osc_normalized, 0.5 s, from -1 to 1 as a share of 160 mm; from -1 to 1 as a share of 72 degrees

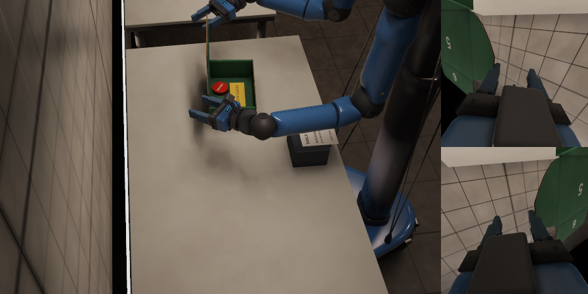R 605 -240 1077, 81 56 -18, -56 83 0, 59. L 601 179 1076, 82 -54 -18, 55 84 0, 60. Base. Camera 544 1410 2299, 0 -66 -75, -100 1 0

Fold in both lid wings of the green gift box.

[-0.229, 0.062, 0.000, -0.001, 0.000, -0.069, -0.28, -0.110, -0.016, 0.002, 0.000, -0.002, 0.029, -0.28, 0.000, 0.000, 0.000]
